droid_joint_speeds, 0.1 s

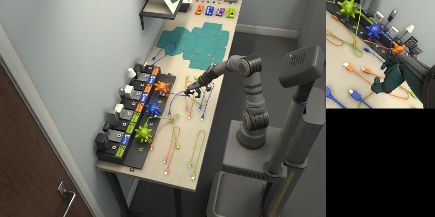R joints 63 24 19 117 53 32 -89, 414 -213 79, -1 16 -99, 100 3 0, 16, tips 14 20 90, 14 59 91, 5 36 63. Torso joints 576. Base. Camera 137 1012 1491, 23 -60 -77, -96 -28 -7

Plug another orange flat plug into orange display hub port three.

[0.00, 0.20, -0.05, -0.30, -0.25, 0.25, -0.13, 0.81, 0.000, 0.015, -0.005, 0.000, -0.016, 0.000, 0.000, 0.000, 0.000, 0.000, 0.000, 0.000, 0.00]
